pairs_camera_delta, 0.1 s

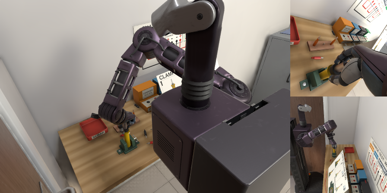R -85 137 804, 6 81 58, 34 -56 75, 29, tips 13 18 105, 20 60 105, 5 60 105, -8 34 56, -18 33 50. Base. Camera 697, -6 -81 -58

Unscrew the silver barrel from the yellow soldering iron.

position x=+0 y=+0 z=+1 rotation rx=-0.3 ry=-4.5 rz=-3.2 grip=-8 thumb thumb_x=+0 thumb_y=+5 thumb_z=+0 index index_x=+0 index_y=-5 index_z=+0 middle middle_x=+0 middle_y=-5 middle_z=+0 ring ring_x=+0 ring_y=+0 ring_z=+0 little little_x=+1 little_y=+0 little_z=-1 | base forward=+0 left=+0 turn_left=+0.0
